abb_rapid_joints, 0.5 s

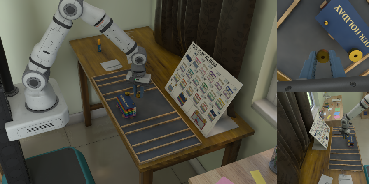R joints 21 25 112 0 43 -72, 509 -175 92, 0 0 -100, -77 64 0, 23. Torso joints 396. Camera -32 -1389 1112, 32 73 -60, 92 -40 1
MoveAbsJ [21.3,25.1,112.3,0.2,42.5,-71.8], vmax, fine, tool0;
g_MoveTo 23.3;
Set_torso [395.8];

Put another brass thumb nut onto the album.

MoveAbsJ [26.0,19.9,118.2,0.0,42.1,-137.3], vmax, fine, tool0;
g_MoveTo 0.5;
